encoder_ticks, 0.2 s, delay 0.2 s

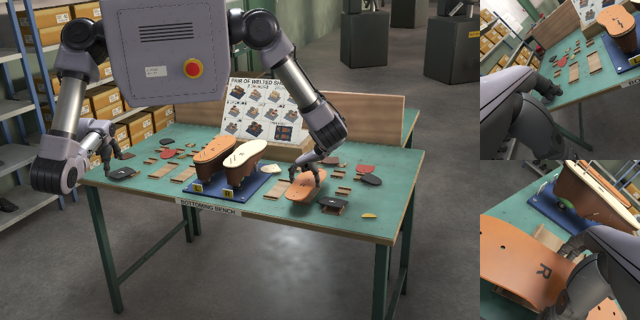R joints -6 32 81 70 -63 -75, 366 -398 53, 0 1 -100, 55 84 1, 87, tips 15 -3 124, 25 97 126, 5 100 125, -12 43 55, -28 40 51. L joints -38 15 135 10 -50 0, 306 289 220, 16 0 -99, -97 18 -16, 96, tips 15 10 124, 25 -100 126, 5 -104 126, -11 -40 66, -27 -37 59. Torso joints 662. Base. Camera -1172 -121 837, 92 -2 -40, -5 -100 -7
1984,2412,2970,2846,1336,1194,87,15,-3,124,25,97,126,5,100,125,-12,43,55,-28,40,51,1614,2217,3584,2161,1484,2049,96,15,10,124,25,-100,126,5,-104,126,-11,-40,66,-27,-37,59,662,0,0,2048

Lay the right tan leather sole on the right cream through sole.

1997,2377,3052,2766,1301,1283,72,16,13,126,25,89,127,5,91,126,-12,42,56,-27,40,51,1614,2218,3584,2161,1483,2049,96,15,10,124,25,-104,125,5,-104,126,-11,-40,66,-27,-37,60,663,0,0,2048
